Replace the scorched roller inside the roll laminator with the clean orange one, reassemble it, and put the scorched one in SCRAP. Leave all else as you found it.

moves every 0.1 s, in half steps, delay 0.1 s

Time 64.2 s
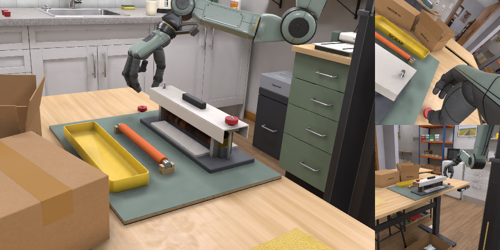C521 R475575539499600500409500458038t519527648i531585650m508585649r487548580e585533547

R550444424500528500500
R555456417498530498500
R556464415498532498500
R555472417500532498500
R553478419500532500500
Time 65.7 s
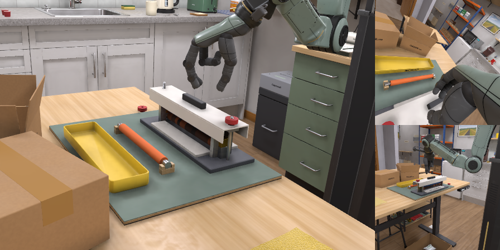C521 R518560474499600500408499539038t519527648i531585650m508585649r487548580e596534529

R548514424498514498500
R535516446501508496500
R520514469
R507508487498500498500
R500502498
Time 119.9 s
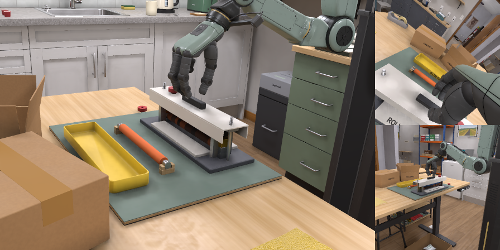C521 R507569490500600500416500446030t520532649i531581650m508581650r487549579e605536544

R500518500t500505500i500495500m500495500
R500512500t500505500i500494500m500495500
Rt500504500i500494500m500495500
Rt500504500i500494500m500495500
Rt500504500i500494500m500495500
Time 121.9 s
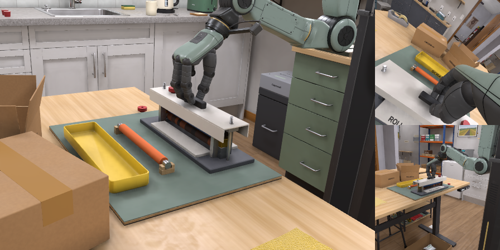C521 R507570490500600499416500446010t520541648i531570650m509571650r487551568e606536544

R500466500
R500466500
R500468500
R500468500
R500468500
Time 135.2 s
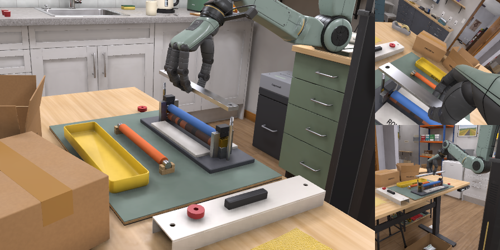C521 R505564492504600493419499442022t520533649i527575650m505574650r484573645e600536543

R452496535
R450502537
R452506537498498500500
R453510540
R453512540
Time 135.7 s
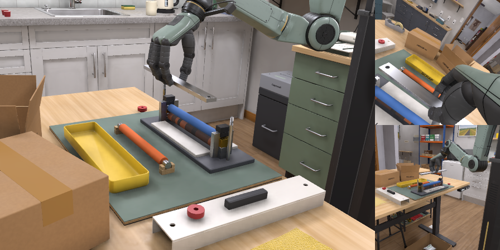C521 R492564502505600492419499441022t520533649i527575650m505574650r484573645e590534542

R452514537500500500500
R452516537
R454516538498500500500
R454516536
R454518536500500500500t499524492m501495498
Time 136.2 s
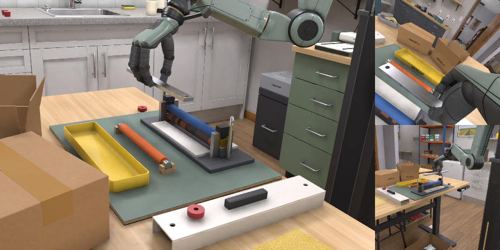C521 R478569513506599491419499441022t520533649i527575650m505574650r484573645e579532544

R454522536
R454522536498500500500
R456522536
R456524536
R456526534500500500500
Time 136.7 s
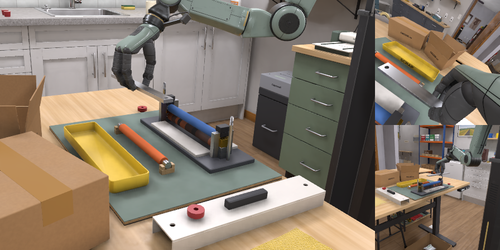C521 R466576523507599489420499441022t519533649i527575650m506575650r484573646e568528547

R458528535
R459530533500500500500
R461534533
R464536529
R466540528500500500500
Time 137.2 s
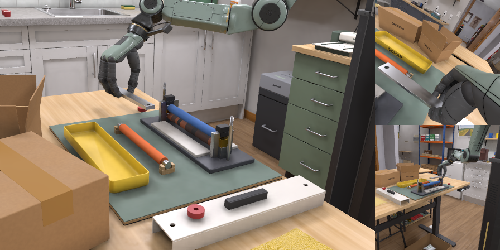C521 R454585532508599489420499440022t519533649i527575650m506575650r484573646e555522551

R471542523
R478544518500500502500
R488540510
R495530503
R500520500
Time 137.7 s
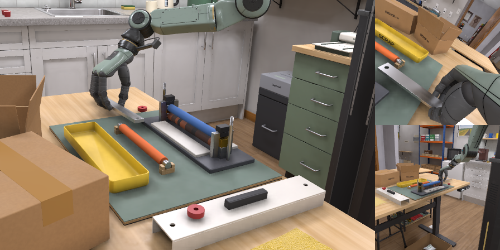C521 R448597537508599488420499440022t519533649i527575650m506575650r484573646e546515554

R500514500t500517496i499489497m500496499r500497499
R500508500t500506499i500496499m500499500r500499500
R502502500500500500500t500499500i500501500m500501500r500501500
hold
Ri500501500m500501500r500501500
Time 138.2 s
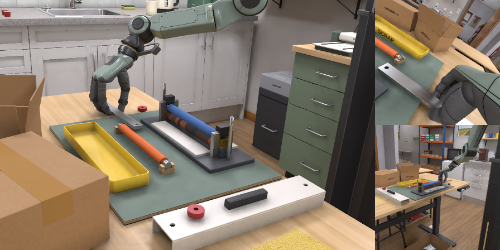C521 R448600537507599488420499440025t520532649i527577650m506576650r484574646e545515554

Rt500499500i500501500m500501500r500501500
Rt500497500i500503500m500504500r500503500
R500502500t500494499i500508499m500510500r500508500
Rt500494499i500508499m500512500r500511500
Rt500497500m500512501
R500498500t500500501m499508501
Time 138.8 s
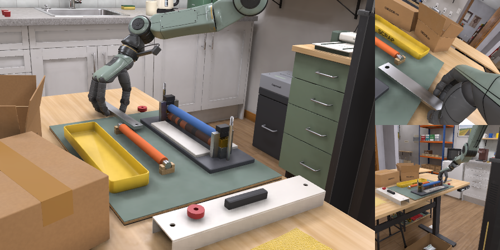C521 R448600537507599488420499440040t519526648i527585649m506585649r484584646e545515554

R500478500
R500458500t500501500
R500452500m500497500
R502460500m500495500
R500476500
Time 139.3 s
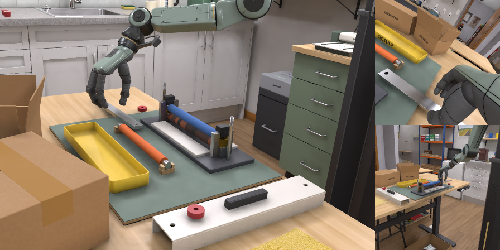C521 R448591537507599488420499440042t519526649i527586649m505589650r484586646e549518553

hold
hold
Ri500500501
Rt500496501i499505502m500495497r500499499
R500498500t500484502i497518503m501480484r500485492
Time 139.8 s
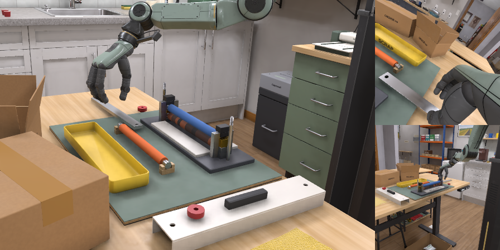C521 R448590537507599488420499440041t519526649i527588651m505585649r484586645e549517553

Rt500471501i495529500m502469463r501468473
Rt501469499i494528498m502473454r502465450
Rt500476497i495520496m502488464r504480447
Ri497510497m501498478r501496467
Rm501500490r500501487
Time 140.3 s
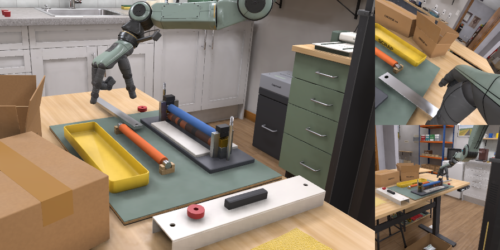C521 R448589537507599488420499440080t519489648i520624649m508552595r486549585e549517553

Rm500500494r500500495
hold
Rm500500499
hold
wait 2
R503478496t500505501i500493502
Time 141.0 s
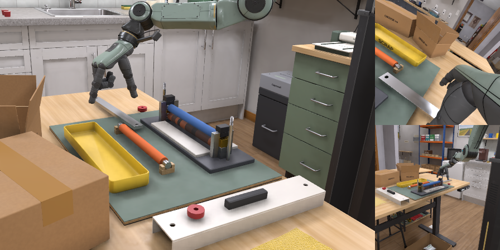C521 R448589537507599488420499440082t519487647i519625648m508552590r486549580e549517553

R508456491t500509501i500489502
R520442482t500511501i500487501
R533436470502500500500t500511500i500489500
R545438456502502502500t500511500i500490500
R558448444502502502500t500511500i500490500
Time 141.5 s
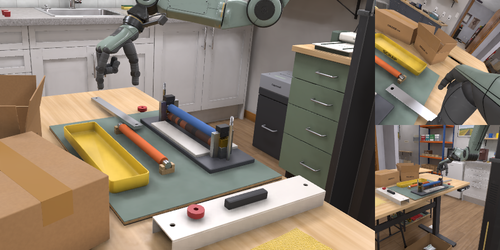C521 R455574530506599489419498441058t519503649i520607650m508552590r486549580e558524549

R568458436502500500500t500511500i500489500
R573468429502502500500t500511500i500489500
R576476425504502501500t500510500i500490500
R578484424504502503500t500510500i500490500
R580490424502502502500t500509500i500495500
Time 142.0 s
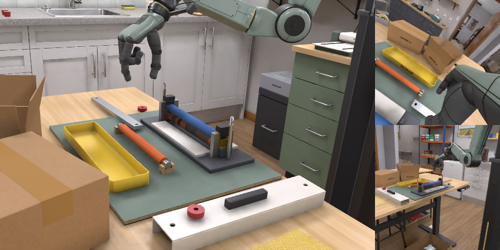C521 R475565511502600493418498443033t519519649i520591650m508552590r486549580e578532543

R580494426502502502500t500508500i500495500
R578496426504502503500t500501500i500496500
R578500424t501507499i501488498m500500497r500500497
R578504424502500502500t500501500i500498500m500501500r500500499
R578506426502502502500t500503500i500497500m500500501
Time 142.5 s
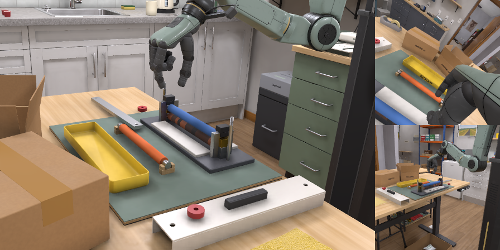C521 R496565490499600496417497444019t520528648i520580649m508552588r487549578e596535541

R578508426502502502500t499499500i499504501r500500502
R578510426502502502500r500500501
R576514427
R573518431500500500500
R560520443
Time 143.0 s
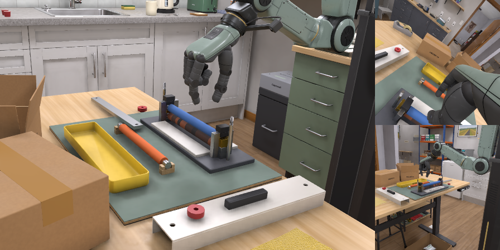C521 R518568470497600498416496446022t519527648i520584650m508552590r487549580e606536544

R542520462500500500500
R523516478
R508506491
hold
hold
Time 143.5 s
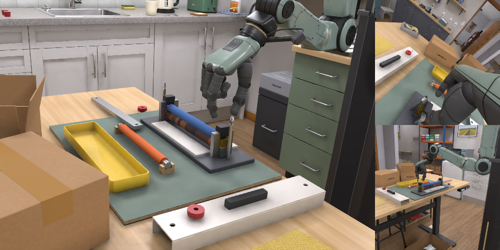C521 R524571464497600498416496446022t519527648i520584650m508552590r487549580e607536545

hold
R500514500
R500528500
R500530502
R498524502t500502500i500497500
